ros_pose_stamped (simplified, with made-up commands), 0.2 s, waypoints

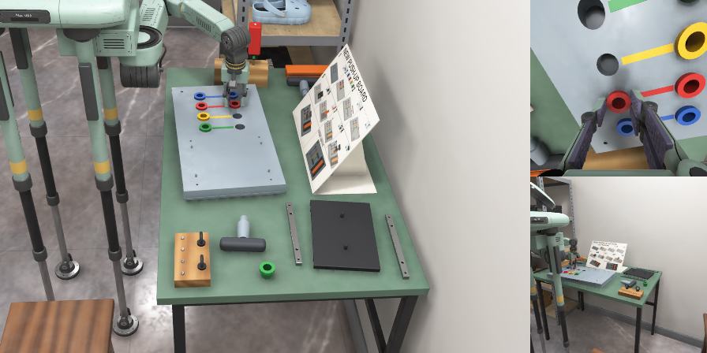R 513 111 63, 3 14 -99, -98 18 0, 37. Base. Camera 376 -1622 1197, 11 76 -64, 99 -10 6
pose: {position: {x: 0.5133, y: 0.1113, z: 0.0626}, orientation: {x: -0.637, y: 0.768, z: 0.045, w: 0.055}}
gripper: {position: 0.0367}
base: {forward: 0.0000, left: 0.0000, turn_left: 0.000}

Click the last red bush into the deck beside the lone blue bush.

pose: {position: {x: 0.5133, y: 0.1113, z: 0.0621}, orientation: {x: -0.637, y: 0.768, z: 0.045, w: 0.055}}
gripper: {position: 0.0479}
